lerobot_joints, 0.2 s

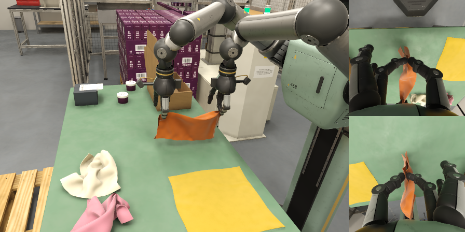R joints 122 6 -127 68 -74 40 -117, 633 -110 147, 0 -4 -100, -12 -99 4, 0, tips 0 -12 145, 23 78 145, 0 5 146, -23 78 145. L joints 125 1 -102 103 -68 31 99, 414 -85 150, -1 -4 -100, 11 99 -4, 0, tips 0 11 143, 23 -78 145, 0 -5 143, -23 -78 145. Torso joints 654. Base. Camera 836 689 587, -26 -84 -48, -96 27 4
{"right_j1.pos": 121.9, "right_j2.pos": 6.5, "right_j3.pos": -127.5, "right_j4.pos": 68.0, "right_j5.pos": -74.0, "right_j6.pos": 40.3, "right_j7.pos": -117.0, "right_grip.pos": 0, "right_thumb_x.pos": 0.0, "right_thumb_y.pos": -12.2, "right_thumb_z.pos": 144.9, "right_index_x.pos": 23.0, "right_index_y.pos": 77.8, "right_index_z.pos": 144.7, "right_middle_x.pos": 0.0, "right_middle_y.pos": 5.0, "right_middle_z.pos": 146.4, "right_ring_x.pos": -23.0, "right_ring_y.pos": 78.1, "right_ring_z.pos": 144.8, "left_j1.pos": 125.3, "left_j2.pos": 1.1, "left_j3.pos": -102.4, "left_j4.pos": 102.8, "left_j5.pos": -67.6, "left_j6.pos": 31.4, "left_j7.pos": 98.5, "left_grip.pos": 0, "left_thumb_x.pos": 0.0, "left_thumb_y.pos": 10.8, "left_thumb_z.pos": 143.0, "left_index_x.pos": 23.0, "left_index_y.pos": -77.6, "left_index_z.pos": 145.5, "left_middle_x.pos": 0.0, "left_middle_y.pos": -5.3, "left_middle_z.pos": 142.7, "left_ring_x.pos": -23.0, "left_ring_y.pos": -77.6, "left_ring_z.pos": 144.7, "t1.pos": 654.2, "forward.pos": 0.0, "left.pos": 0.0, "turn_left.pos": 0.0}

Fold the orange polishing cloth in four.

{"right_j1.pos": 123.5, "right_j2.pos": 8.5, "right_j3.pos": -127.9, "right_j4.pos": 70.3, "right_j5.pos": -73.7, "right_j6.pos": 41.0, "right_j7.pos": -110.1, "right_grip.pos": 0, "right_thumb_x.pos": 0.0, "right_thumb_y.pos": 15.4, "right_thumb_z.pos": 128.2, "right_index_x.pos": 23.0, "right_index_y.pos": 78.2, "right_index_z.pos": 144.8, "right_middle_x.pos": 0.0, "right_middle_y.pos": -34.3, "right_middle_z.pos": 116.9, "right_ring_x.pos": -23.0, "right_ring_y.pos": 78.6, "right_ring_z.pos": 144.7, "left_j1.pos": 127.0, "left_j2.pos": 3.0, "left_j3.pos": -103.2, "left_j4.pos": 104.7, "left_j5.pos": -67.1, "left_j6.pos": 33.0, "left_j7.pos": 91.3, "left_grip.pos": 0, "left_thumb_x.pos": 0.0, "left_thumb_y.pos": -11.2, "left_thumb_z.pos": 130.5, "left_index_x.pos": 23.0, "left_index_y.pos": -78.4, "left_index_z.pos": 144.7, "left_middle_x.pos": 0.0, "left_middle_y.pos": 24.6, "left_middle_z.pos": 122.7, "left_ring_x.pos": -23.0, "left_ring_y.pos": -78.5, "left_ring_z.pos": 144.5, "t1.pos": 655.1, "forward.pos": 0.0, "left.pos": 0.0, "turn_left.pos": 0.0}
